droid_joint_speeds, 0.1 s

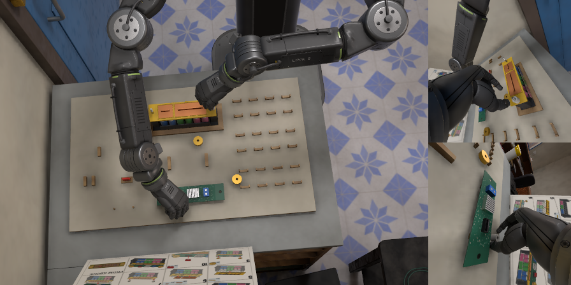R joints 66 39 -88 43 122 -34 -88, 678 -333 25, 34 -19 -92, 50 87 0, 12, tips 13 22 105, 13 57 105, 5 37 63, -8 34 56, -18 32 50. L joints 75 -1 -88 87 65 -54 16, 429 -214 151, 1 -1 -100, -27 96 -1, 13, tips 12 -21 105, 13 -57 105, 6 -37 62, -8 -34 55, -18 -32 50. Torso joints 810. Base. Camera 961 -174 1364, -32 -3 -95, 7 100 -6

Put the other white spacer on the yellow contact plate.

[0.00, 0.00, 0.00, 0.00, 0.00, 0.00, 0.00, 0.92, 0.000, 0.020, 0.000, 0.000, -0.020, 0.000, 0.000, 0.000, 0.000, 0.000, 0.000, 0.000, 0.000, 0.000, 0.000, 0.00, 0.00, 0.00, 0.00, 0.00, 0.00, 0.00, 0.84, 0.000, 0.000, 0.000, 0.000, 0.000, 0.000, 0.000, 0.000, 0.000, 0.000, 0.000, 0.000, 0.000, 0.000, 0.000, 0.000, 0.000, 0.000, 0.00]
